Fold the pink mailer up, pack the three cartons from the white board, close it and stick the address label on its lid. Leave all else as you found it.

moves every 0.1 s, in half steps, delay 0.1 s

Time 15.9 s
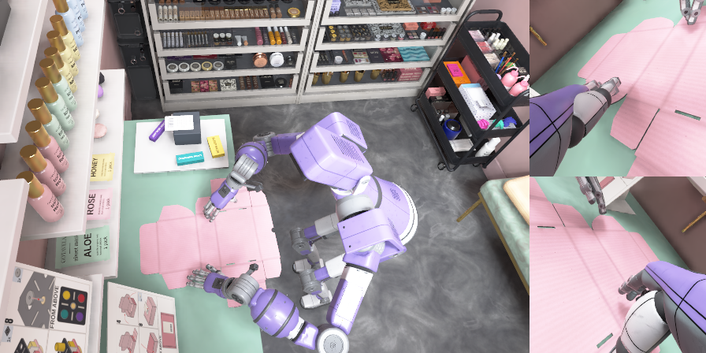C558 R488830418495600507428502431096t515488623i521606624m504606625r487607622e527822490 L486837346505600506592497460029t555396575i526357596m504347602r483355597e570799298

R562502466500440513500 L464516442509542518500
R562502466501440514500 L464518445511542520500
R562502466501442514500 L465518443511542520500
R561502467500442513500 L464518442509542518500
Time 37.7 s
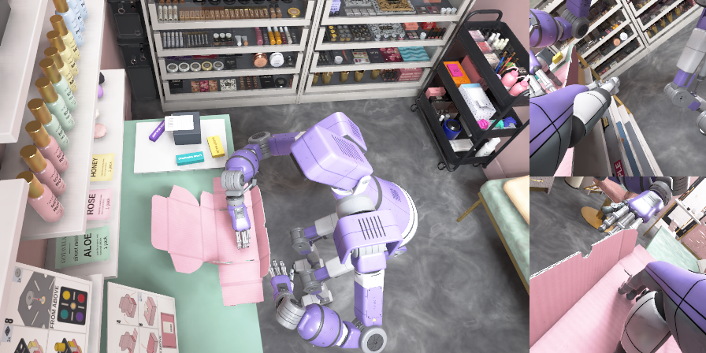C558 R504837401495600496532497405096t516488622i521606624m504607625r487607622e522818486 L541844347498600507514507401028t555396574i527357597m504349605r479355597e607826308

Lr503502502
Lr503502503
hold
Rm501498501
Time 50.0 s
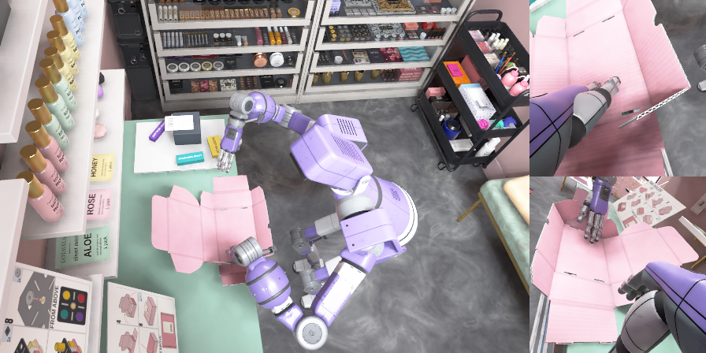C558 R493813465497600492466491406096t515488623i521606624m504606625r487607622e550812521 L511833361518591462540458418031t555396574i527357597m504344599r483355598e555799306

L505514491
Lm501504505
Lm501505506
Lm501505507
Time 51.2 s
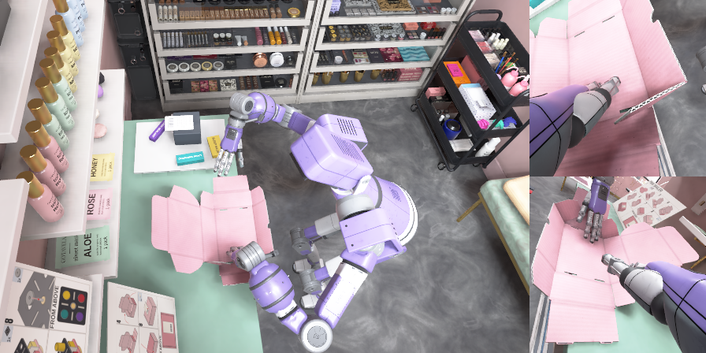C558 R493813465497600492466491406033t564598578i526641601m505650606r483638605e550812521 L511834360516592465541462417031t555396574i527357597m504343598r483355598e559800304

Rt494504499 Lm501512513
R480520501500502500500i501503496 Lm501513514
R456546502500504500500r500501499e492520483 Lm501514514
R443558505500506500500t499501499e490524477 Lm501514515
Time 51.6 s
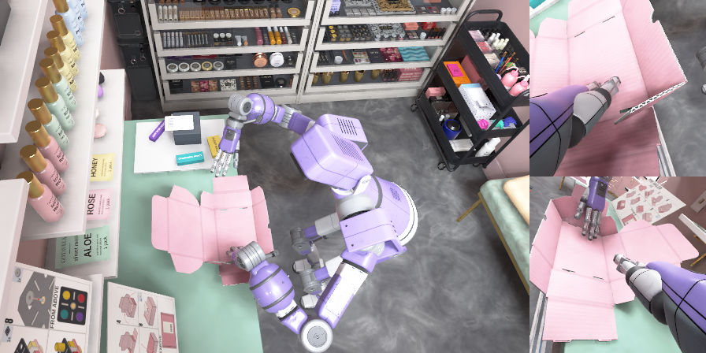C558 R490816466497600492465491407030t556603576i527642599m505654602r482644598e549813521 L511834360516592465541462417031t555396574i527357597m504344598r483355598e559800304

R440562505500506500500 Lm501515515
R440562505498506501500 Lm501515515
R440562505498506501500 Lm501516515
R440562505500506503500 Lm501516516
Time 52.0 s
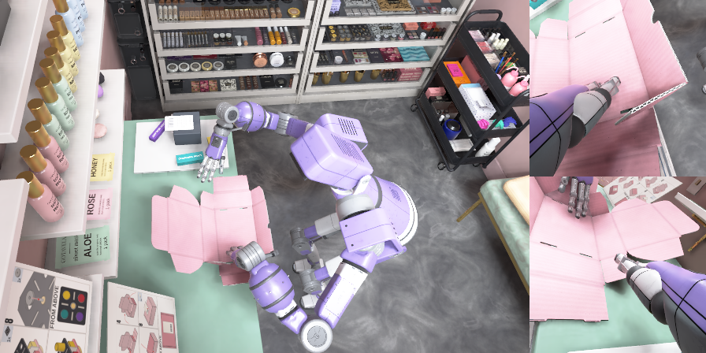C558 R477830467497600491461490409029t555604575i527642599m505654602r482645597e547817516 L511834360516592465541462417030t555396574i527357597m504345600r483355598e559800304

R441560503500506503500
R458550482 Lm500516515
R481534457501502502500
R503522446501502502500 Lm500517515
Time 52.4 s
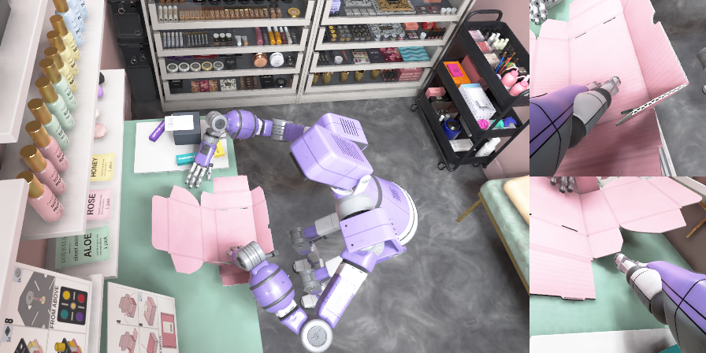C558 R466841465496599490458490410029t555604575i527642599m505654602r482645597e542821510 L511833360516593466541462417030t555396574i527357597m504346601r483355598e559800304

R515516452 Lm501516515
R536506471500498500500
R555492492502494499500 L504512492m501516515
R555474502502486499500i500501499
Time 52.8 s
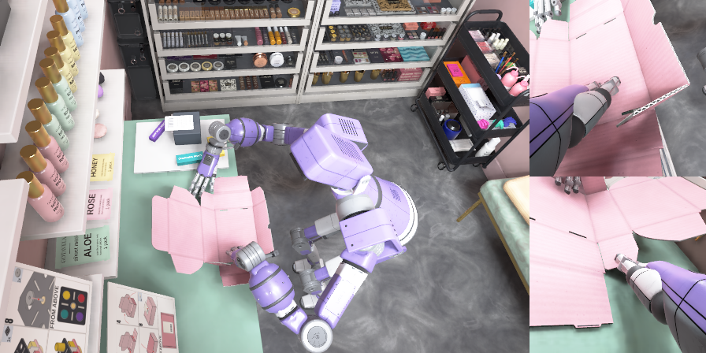C558 R472844457496600491458490410029t555604575i527642599m505654602r482645597e544824508 L511833360515593466541462417029t555396574i527357597m505347602r483355598e559800304

R542458498503480498500i500502497 Lm500516515
R533452484506476498500
R530456471506474498500 Lm500515514
R532472459506474498500i501503496
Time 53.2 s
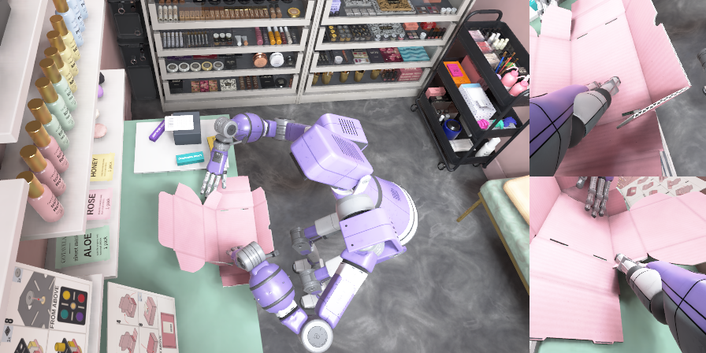C558 R481835455498600495472494404028t555604575i525641600m505654602r482645597e545821511 L511833360515593466541463417029t555396574i527357597m505347603r483355598e559800304

R533484451506474498500i502504494
R522504447506476498500i502504494m500501499
R509522444504476499500i501500499m502501498 Lm500514513
R502524458504482499500m501501498 Lm500514513
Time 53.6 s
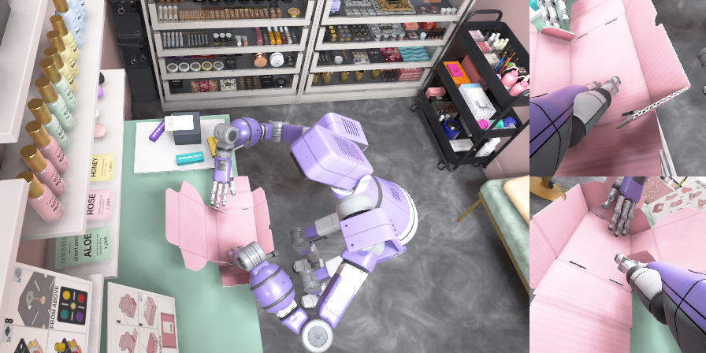C558 R487833445500600499491499400029t555604575i527642599m504653602r482645597e539820507 L511833360515593466541463417029t555396574i527357597m505347603r483355598e559800304

R500514477m501500499
R496498511497504500500i500504495
R492482547494516499500i500504495m500500501e522496528 Lm499514513
R498478568494516499500m499499502e532492541
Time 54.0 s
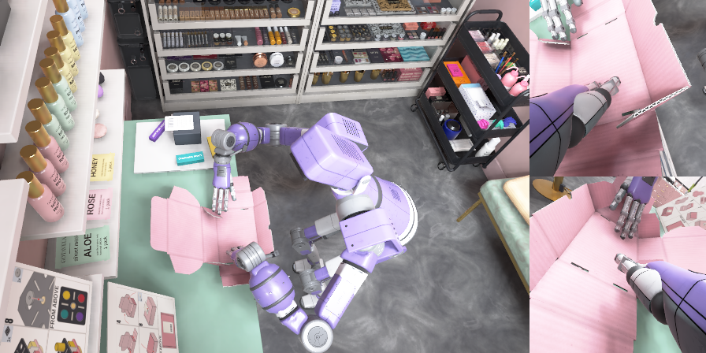C558 R487835443500600499494499400028t555604575i527640601m505654601r483645597e537821504 L511833360515593466541463417029t555396574i527357597m505347603r483355598e559800304

R509482572496508501500m499499501
R523490571497494500500 Lm499513512
R535498572499480498500
R543504573499476498500
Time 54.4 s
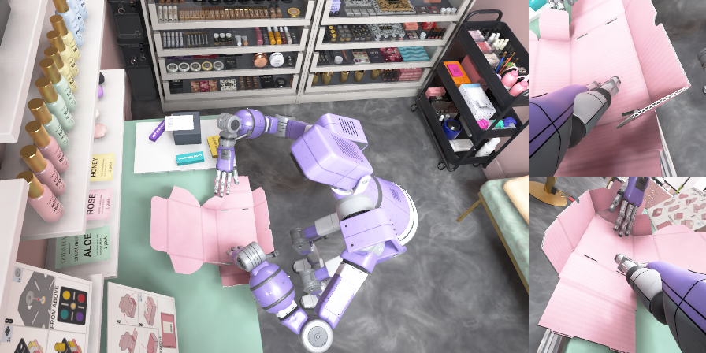C558 R490831459500600495492495400028t555604575i526640601m504653602r483645597e545819514 L511833360515593466541463417029t555396574i527357597m504347602r483355598e559800304

R549510574497478500500
R555518576494480499500e570480546
R560524572493484498500e576482541
R545520551496490498500e556490525
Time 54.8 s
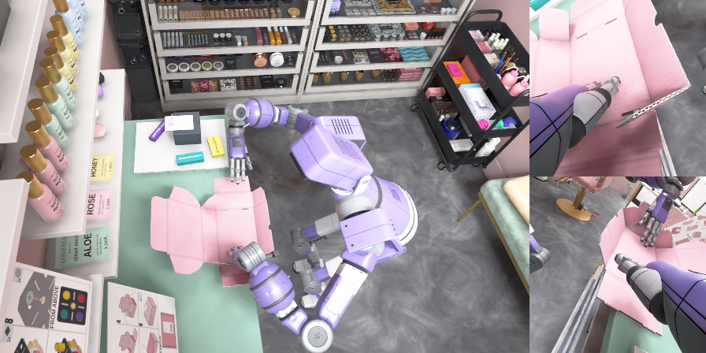C558 R502834475500600491508491401028t555604575i526640601m504653602r483645597e558815523 L511833360515593466541463417029t555396574i527357597m504347602r483355598e559800304

R519510521
hold
Lm500513512
hold
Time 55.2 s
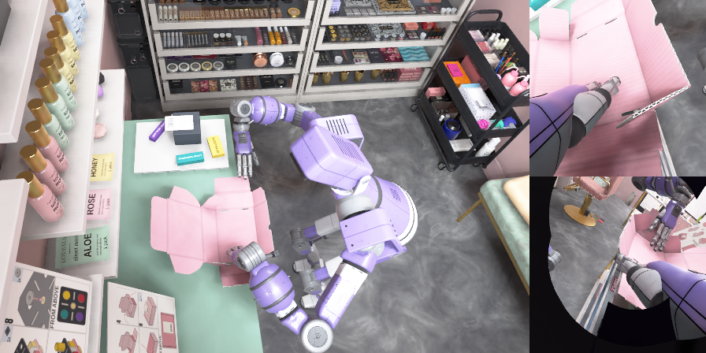C558 R506836480501599490511490401028t555604575i526640601m504653602r483645597e565814526 L511833360515593466541463417029t555396574i527357597m504347602r483355598e559800304

hold
Lm500512512
hold
R498502497
hold
Lm499513512
R500500500
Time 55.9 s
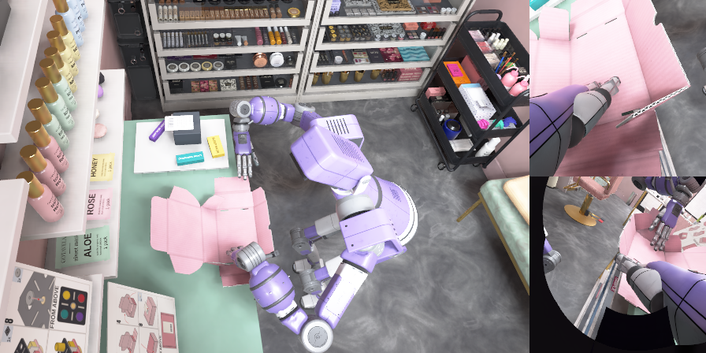C558 R506836479501600490511490401028t555604575i526640601m504653602r483645597e565814526 L511833360515593466541463417030t555396574i527357597m505346602r483355598e559800304

R513502500
R553508496
R590514495
R606516495500502500500e606522495 Lm499512512
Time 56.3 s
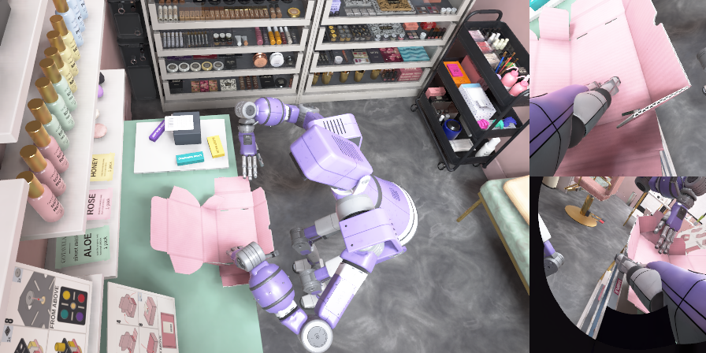C558 R514837479501600490511490401028t555604575i526640601m504653602r483645597e570816526 L511833360515593466541463417029t555396574i527357597m505347602r483355598e559800304

R595518488e597512494
R561520467
R526522449
R498520446
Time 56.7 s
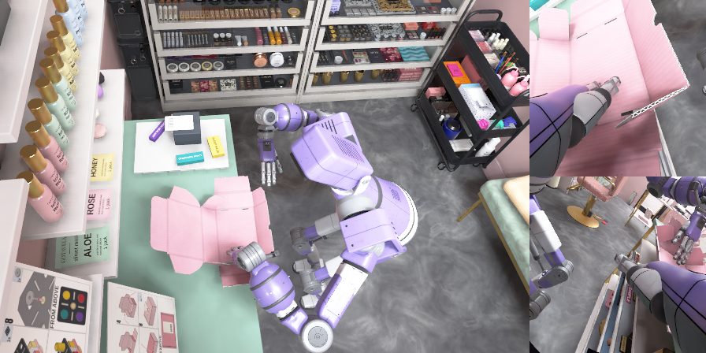C558 R531841474500600490510490401028t555604575i526640601m504653602r483645597e589820524 L511833360515593466541463417030t555396574i527357597m504346602r483355598e559800304

R480512452
R462492469500500500500
R449472481503500500500
R447462481503500500500
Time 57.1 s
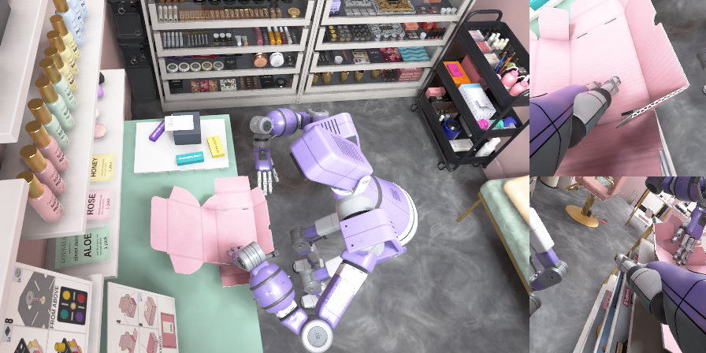C558 R525842465501600491510491401028t555604575i526640601m504653602r483645598e581820525 L511833360515593466541463417030t555396574i527357597m504346602r483355598e559800304

R449458474503500500500
R454462465504502502500
R462472456504502502500r498501498e428484486
R468486444506500501500e432502475
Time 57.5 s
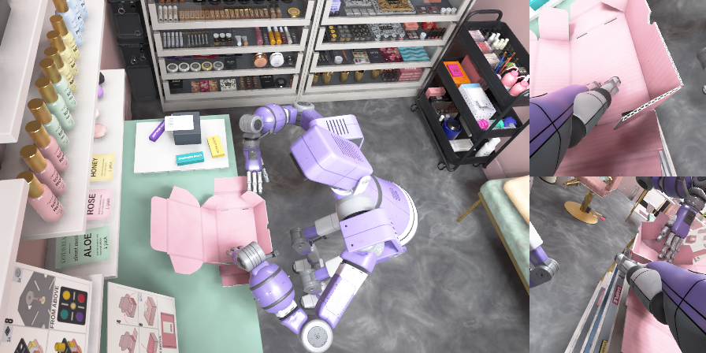C558 R515833459500600495510495401027t555604575i526640601m505652603r483644598e565813527 L511833360515593466541462417029t555396574i527357597m504347602r483355598e559800304

R476500437m499501499r499500499
R485516436504500502500
R495524445506500501500m499501499
R499518463m500502499
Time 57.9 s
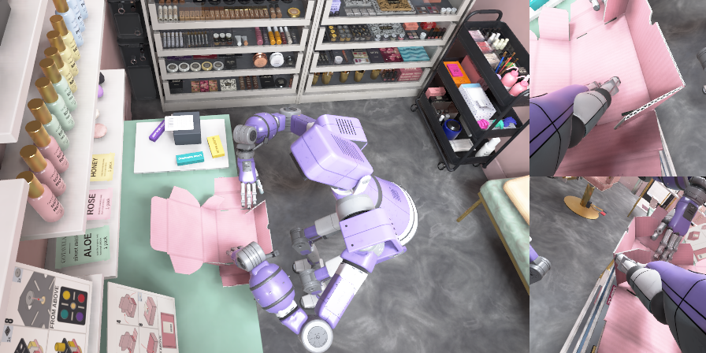C558 R511835446500600499510499401027t555604575i526640601m504652603r482645597e551815520 L511833360515593466541463417029t555396574i527357597m504347602r483355598e559800304

R500506490i501503495m500501499
R502490532496500501500i501504495
R504480566493502501500i501504494
R505484583492506499500e568468553 Lm499513512
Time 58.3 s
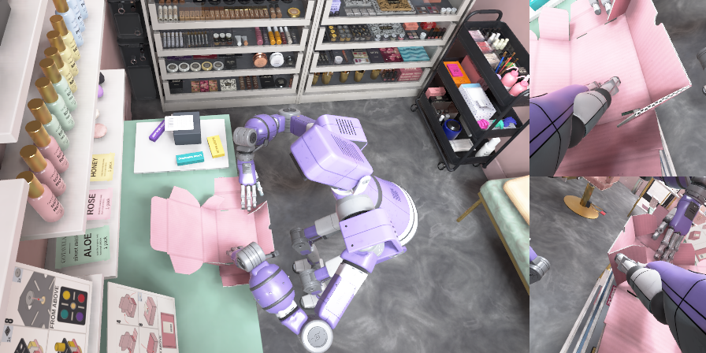C558 R511834448500600498510498401029t555604575i526642600m504653602r482645597e551816520 L511833360515593466541463417029t555396574i527357597m504347602r483355598e559800304

R500496590489512499500i500500499e579480542
R496510598487518500500e588504524
R498516604489522499500e586520508
R508514606499518498500i500503496e570516501
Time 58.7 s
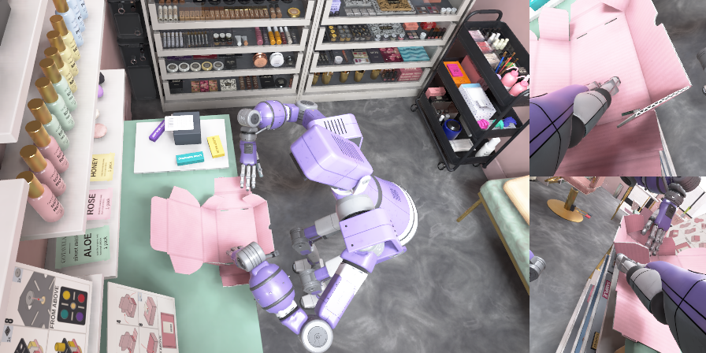C558 R511834468499599488499488401028t555604575i526640602m504654602r482645597e568812528 L511833360515593466541463417029t555396574i527357597m504347602r483355598e559800304

R514508607507514499500
R515504608512512498500
R514510591510510497500
R508532552506506498500
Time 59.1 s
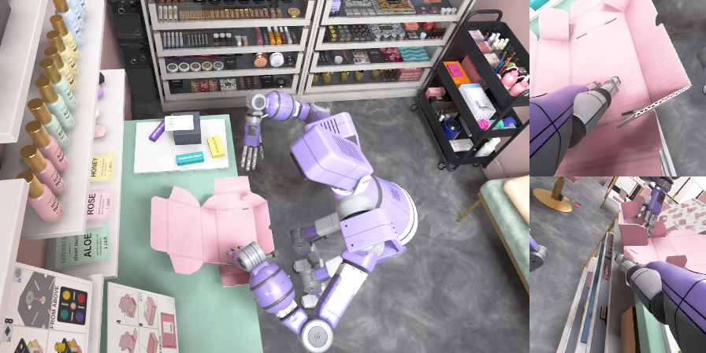C558 R514836491498600491489491401028t555604575i526640601m504654602r482645597e581815528 L511833360515593466541463417029t555396574i527357597m504347602r483355598e559800304

R505552519502504499500
R502556503497504500500 Lm500512512
R502558503497506500500
R502558503498506501500
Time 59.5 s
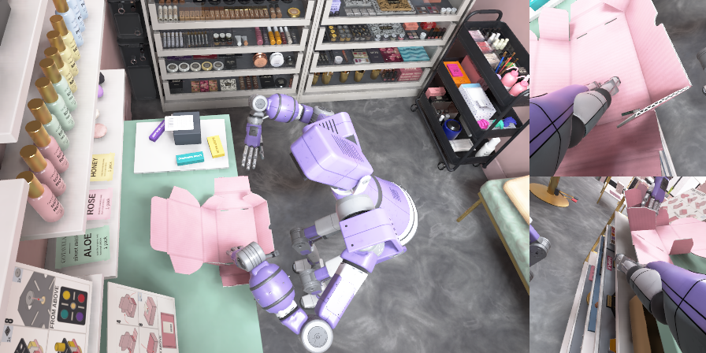C558 R516846496499600491485491402028t555604575i526640601m504654602r482645597e586818526 L511833360515593466541463417029t555396574i527357597m504347602r483355598e559800304

R503550500498504501500
R502526499
R500508500
hold
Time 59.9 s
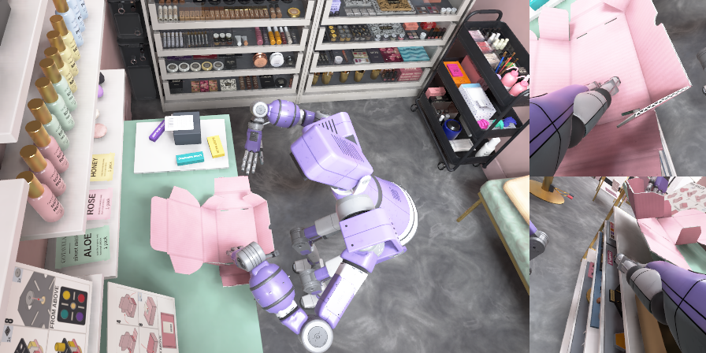C558 R516854497498599490482490402028t555604575i526640601m504654602r482645597e589821523 L511833360515593466541463417029t555396574i527357597m504347602r483355598e559800304

hold
R496498463
R494496428
R495482430r501500501
R496464447
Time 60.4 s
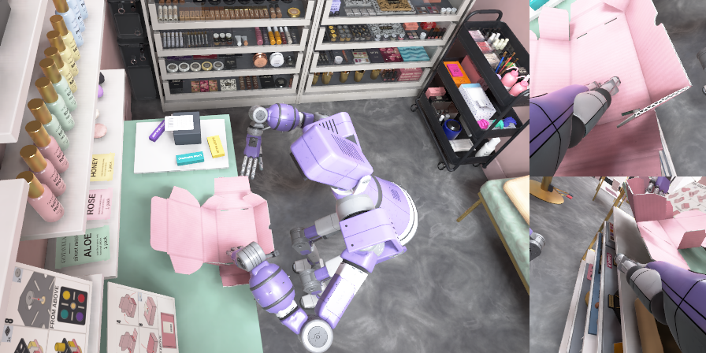C558 R515854487498600490482490402028t555604575i526640601m504654602r482645597e588822522 L511833360515593466541463417030t555396574i527357597m504346602r483355598e559800304

R497442467
R498424478499496498500
R497422477499492498500
R496428463498490501500
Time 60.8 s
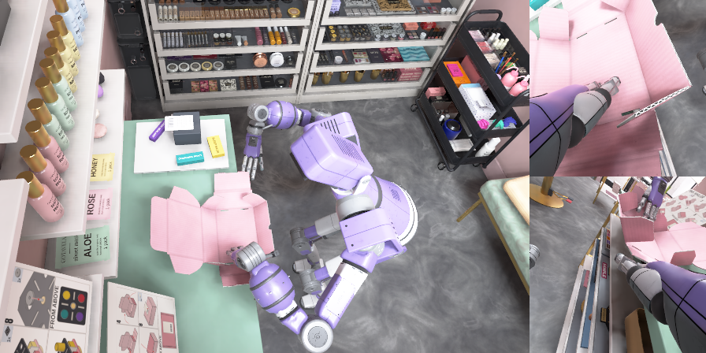C558 R515840480499600491484490402028t555604575i526640601m504653602r483645598e583820525 L511833360515593466541463417029t555396574i527357597m504347602r483355598e559800304

R497444441498488501500
R498464427499486498500
R494492428499482498500
R489514432500480500500e445490495
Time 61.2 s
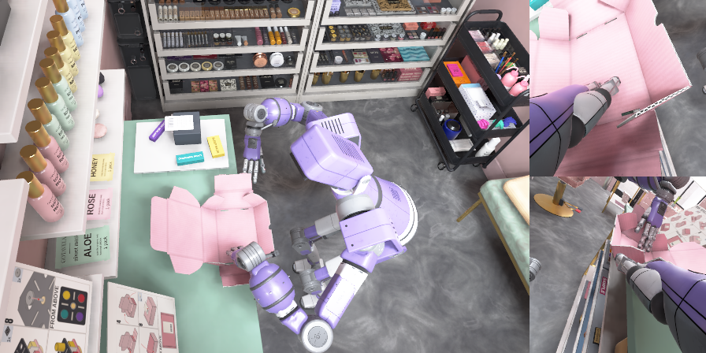C558 R514830467500600490494490401027t555604575i526640601m504652603r483645598e573813528 L511833360515593466541463417029t555396574i527357597m504347602r483355598e559800304

R491516438501484502500m501502498e451498490
R497512448503490500500m500498503 Lm500512511
R499510467m500497504
R501512492498500501500m500495506
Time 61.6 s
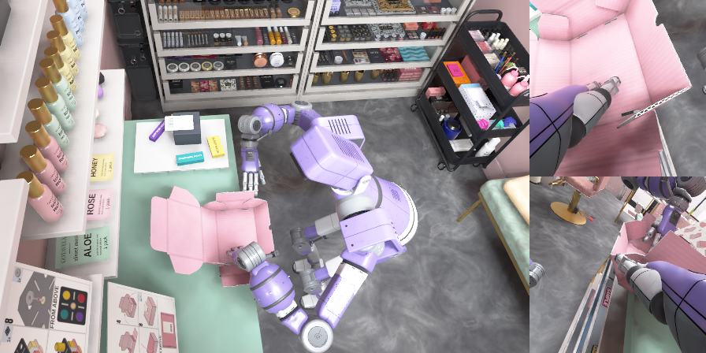C558 R513832455500600490504490401030t555604575i526640601m505658596r483645598e562812527 L511833360515593466541463417029t555396574i527357597m504347602r483355598e559800304

R502528524487506500500m500494508
R501546556476512499500m500493508
R489540576479510499500
R475522581489504499500m499490512
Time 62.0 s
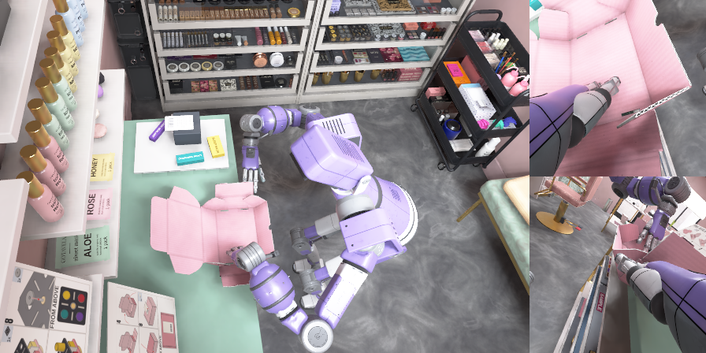C558 R513837462499597475499475403030t555604575i526640601m505658596r483645598e572817526 L511833360515593466541463417029t555396574i527357597m504347602r483355598e559800304

R460500585497498500500m499495506
R452480584503494500500m499501499
R444464568506492501500m500503497
R438454541507490499500m500503497
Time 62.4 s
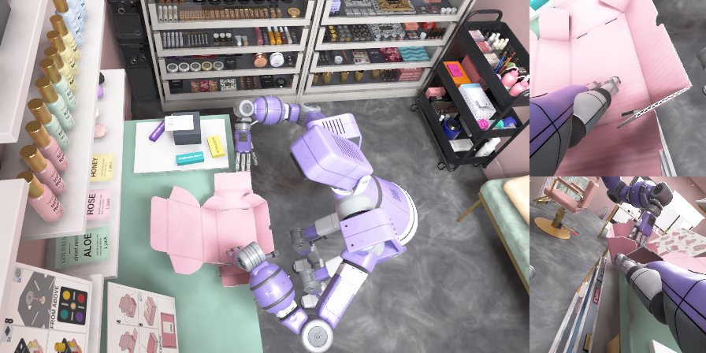C558 R505835479500596472502472404027t555604575i526640601m504651604r483645598e571815527 L511833360515593466541463417029t555396574i527357597m504347602r483355598e559800304

R436446513510490500500
R437442494510492500500e423442500 Lm500512512
R438438486510492503500e419458485
R435434483510492503500
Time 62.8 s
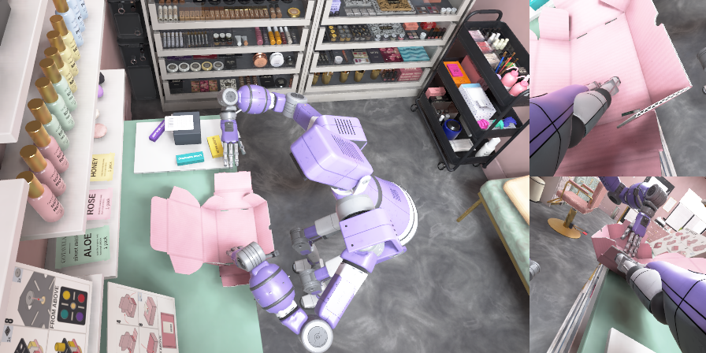C558 R491823482503598479508479403028t555604575i526640601m504653602r483645598e555803529 L511833360515593466541463417029t555396574i527357597m504347602r483355598e559800304

R455444459510498503500 Lm500512512
R490460426510506503500
R515470404508512501500
R521474399506516501500
